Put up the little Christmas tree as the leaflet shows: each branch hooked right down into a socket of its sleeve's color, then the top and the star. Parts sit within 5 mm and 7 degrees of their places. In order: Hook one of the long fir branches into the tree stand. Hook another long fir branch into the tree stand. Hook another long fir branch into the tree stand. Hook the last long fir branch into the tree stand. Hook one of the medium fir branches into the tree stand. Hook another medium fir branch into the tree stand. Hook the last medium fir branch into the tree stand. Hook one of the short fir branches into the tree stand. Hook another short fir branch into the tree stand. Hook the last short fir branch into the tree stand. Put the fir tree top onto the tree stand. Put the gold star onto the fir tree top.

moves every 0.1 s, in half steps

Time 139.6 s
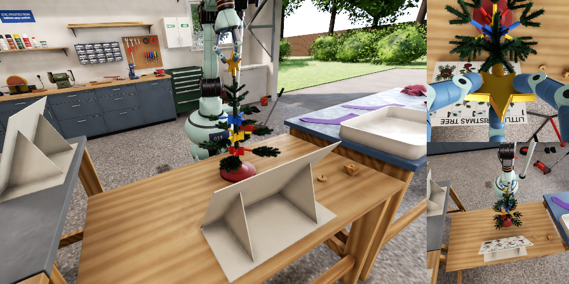C525 R516506440508600494600492496041t500469646i524515647m476513647e499458529

R499422509t500463500i533518500m467520500
R495430530t500461500i535519500m466520500
R489442554t500472500i529516500m472516500
R485454571i518510499m482510499
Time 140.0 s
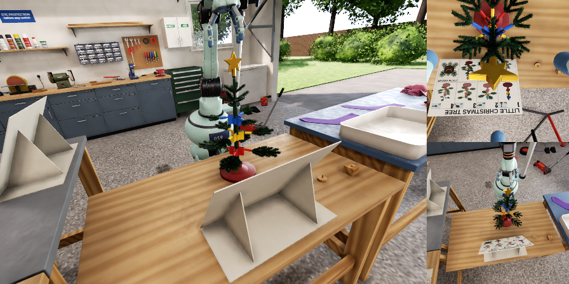C525 R515491447508600494600492496133t500423647i563537648m437536648e498458532

R483462576t500494499
R486470566
R489476552t500499500
R495486530
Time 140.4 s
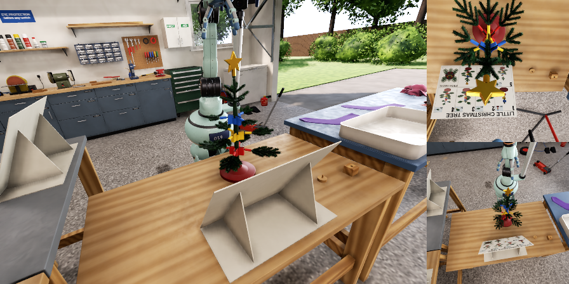C525 R511484461508599494600492496142t500417646i571541647m429541647e498457545

R497496510
hold
hold
hold
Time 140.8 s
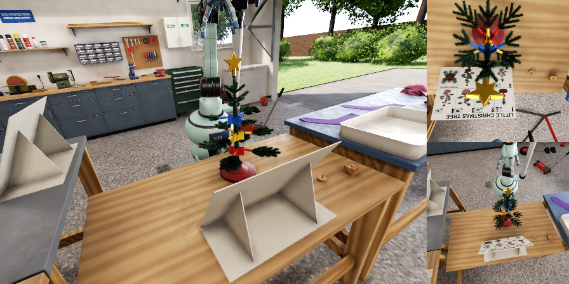C525 R511483462508600494600492496142t500418647i571541647m429541647e498457545

hold
hold
hold
hold
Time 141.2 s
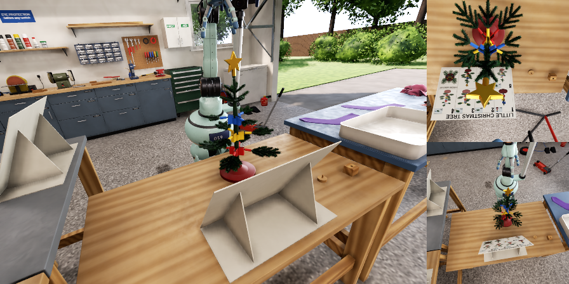C525 R511483463508600494600492496142t500418647i571541647m429541647e498457545

hold
hold
hold
hold
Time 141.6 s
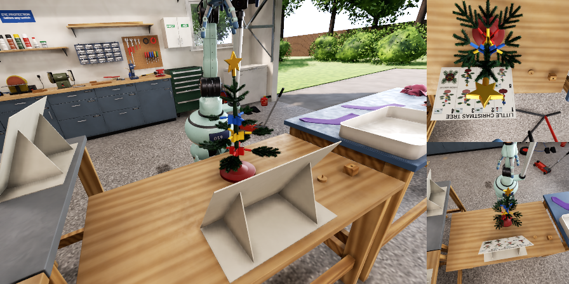C525 R511483463508600494600492496142t500418647i571541647m429541647e498457545

done
